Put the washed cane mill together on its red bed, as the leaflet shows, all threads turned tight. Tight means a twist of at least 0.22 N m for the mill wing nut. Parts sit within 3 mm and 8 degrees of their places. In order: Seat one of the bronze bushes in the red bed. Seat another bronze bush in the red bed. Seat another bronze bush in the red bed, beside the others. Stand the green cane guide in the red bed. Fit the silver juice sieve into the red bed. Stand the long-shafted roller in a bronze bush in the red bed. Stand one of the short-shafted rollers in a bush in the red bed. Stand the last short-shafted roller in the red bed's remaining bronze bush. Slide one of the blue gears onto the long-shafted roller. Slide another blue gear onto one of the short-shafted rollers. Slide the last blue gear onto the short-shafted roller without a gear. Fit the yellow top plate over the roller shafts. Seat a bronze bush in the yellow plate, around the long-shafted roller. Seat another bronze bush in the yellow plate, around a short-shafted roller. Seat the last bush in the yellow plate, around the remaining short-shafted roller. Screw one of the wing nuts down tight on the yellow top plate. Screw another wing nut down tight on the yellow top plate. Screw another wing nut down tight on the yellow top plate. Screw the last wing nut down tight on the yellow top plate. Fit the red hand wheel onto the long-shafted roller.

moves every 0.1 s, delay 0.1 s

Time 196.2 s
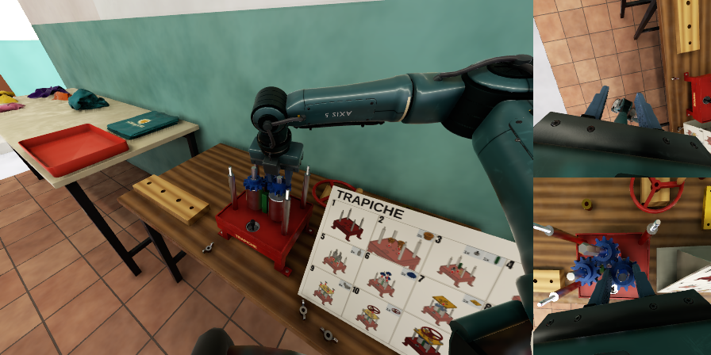C536 R507578354512594532594500465036e573518318 L398554284486597522584500555046e366529215 E487536

R499501501
R499503500500499500500
R500504500500496499500
hold
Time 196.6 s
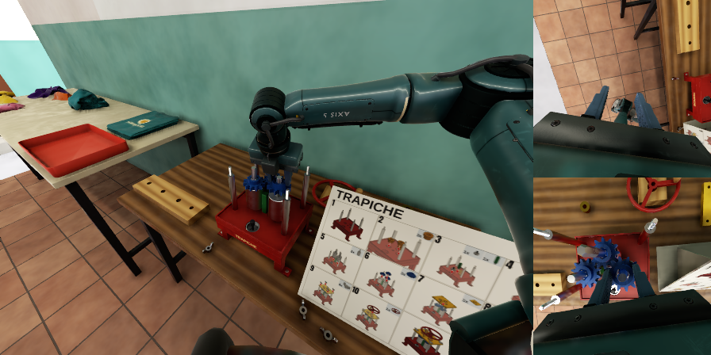C536 R507578354513594533593500462036e572518318 L398554284486597522584500555046e366529215 E487536

R500504500
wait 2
R500501500
R500499500
R500497500
hold
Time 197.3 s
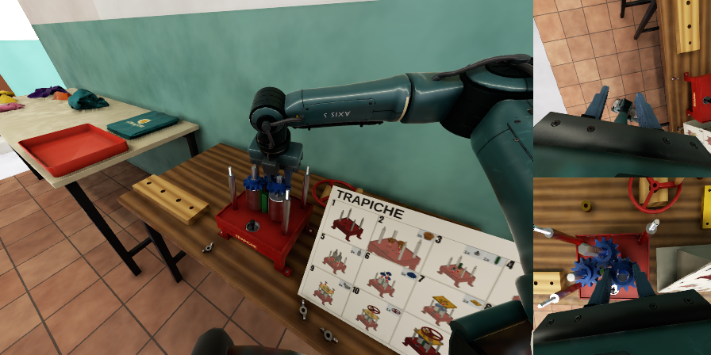C536 R507578354513594533593499464036e572518318 L398554284486597521584500555046e366529215 E487536

R500497500
hold
hold
hold
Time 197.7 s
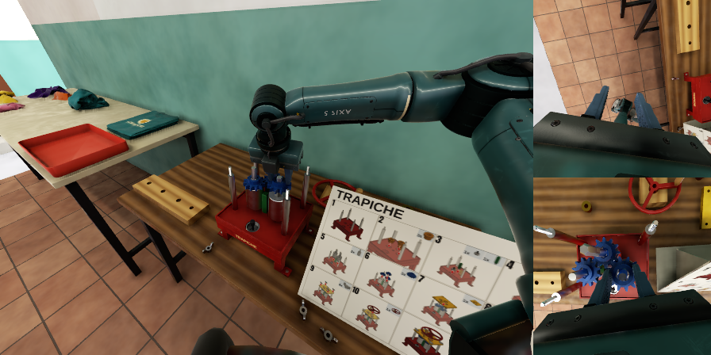C536 R507577354513594533593500464036e572517318 L398554284486597521584500555046e366529215 E487536

hold
R499501500502500499500
R499502499504499499500
R499504499503499499500
R500505500
R500504500
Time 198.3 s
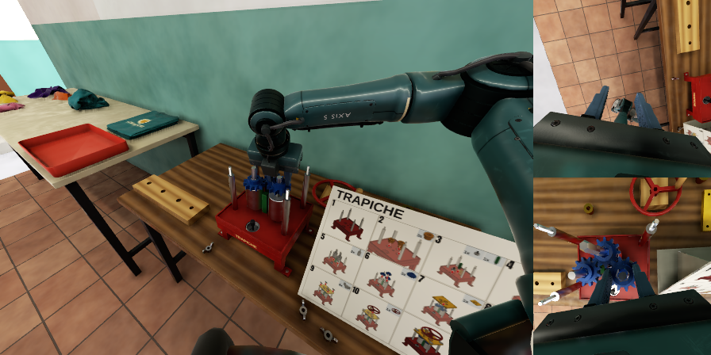C536 R506578353514592536594500465036e572517318 L398554284486597521584500555046e366529215 E487536

R500504500
hold
hold
R500503499500503501500
R500502498500504502500
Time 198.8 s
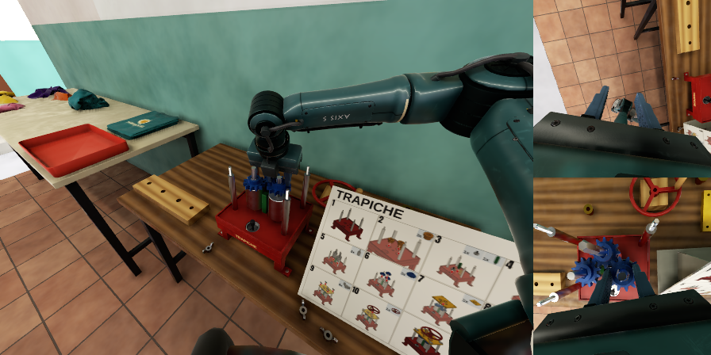C536 R506578354514592537593500464036e572517318 L398554284486597522584500555046e366529215 E487536

R500502499499499500500
R501501499498493498500
R501501500498493497500
R502502501499496498500
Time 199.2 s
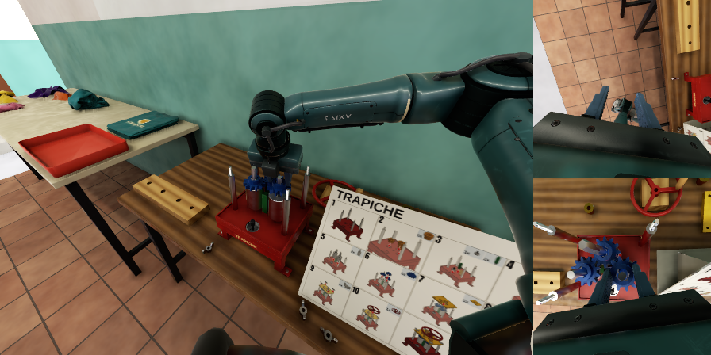C536 R507578353513592537595499468036e572517318 L398554284486597521584500555046e366529215 E487536

R502502501500502500500
R501502502500507502500
R500502502501508502500
R499501502501507502500
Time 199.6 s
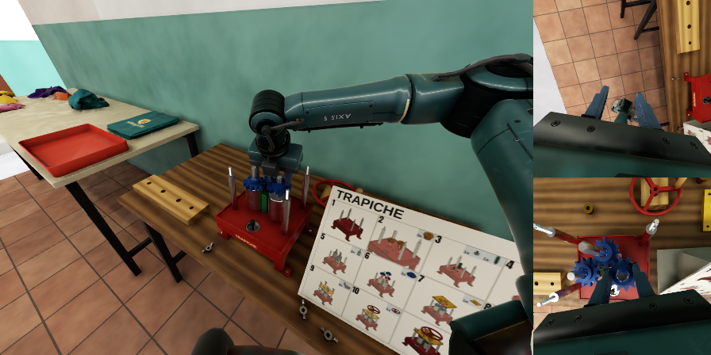C536 R507578354514592536593500463036e572518318 L398554284486597522584500555046e366529215 E487536

R498501501500502501500
R497501500500496499500
R498502499499492498500
R498502498499491498500
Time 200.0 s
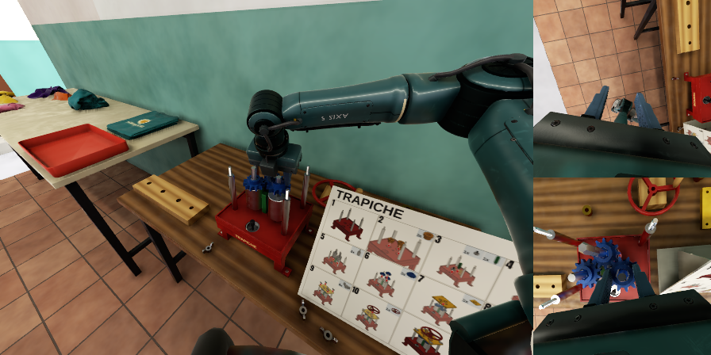C536 R506578354515592536593499464036e571518318 L398554284486597522584500555046e366529215 E487536

R499501498499495499500
R500502498499500500500
R501503500500503501500
R501503501500504502500
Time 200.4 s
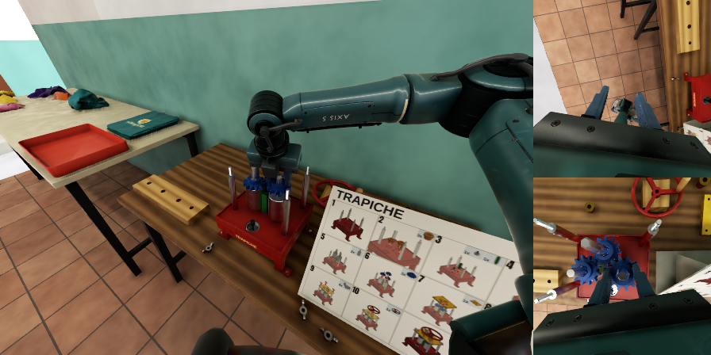C536 R506578353514592536595498468036e572518318 L398554284486597521584500555046e366529215 E487536

R501504501500503502500
hold
hold
R500501501e498497499
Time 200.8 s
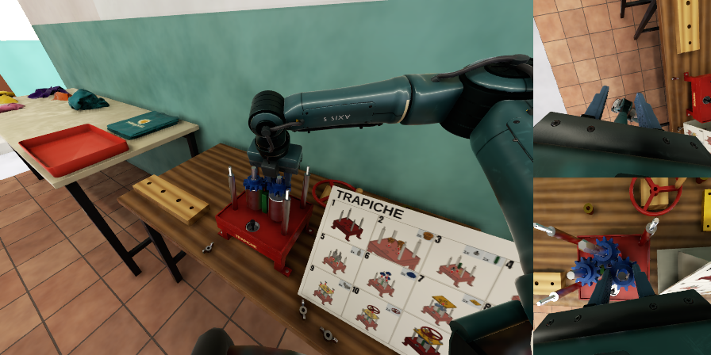C536 R506578353514592536594500465036e572518318 L398554284486597522584500555046e366529215 E487536

R500498501
R500497501
hold
R500498500
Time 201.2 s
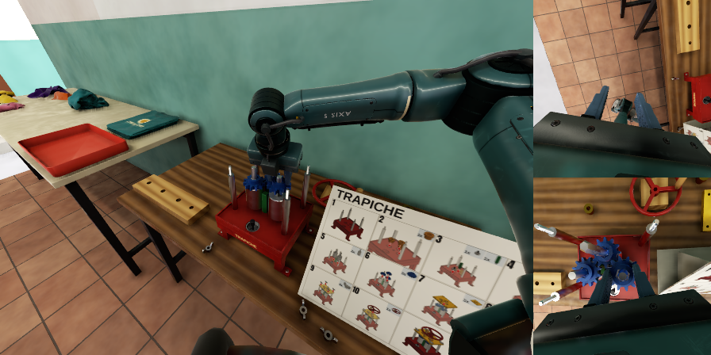C536 R506577353514592536594500465036e572516318 L398554284486597521584500555046e366529215 E487536

hold
R500499500
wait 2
R501501500500501500500
R501503500499501500500
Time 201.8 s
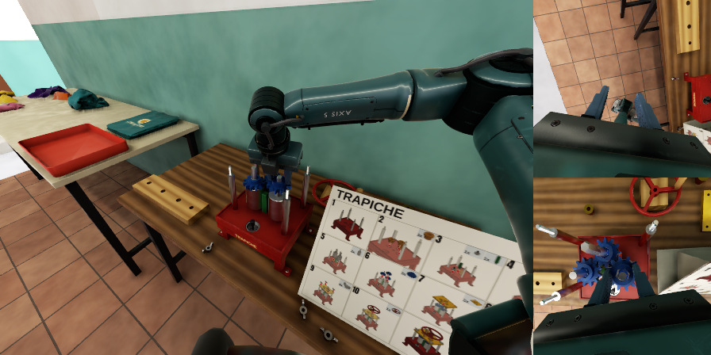C536 R506577353514592536594500465036e572516318 L398554284486597521584500555046e366529215 E487536

R501506500
R500506500
hold
hold
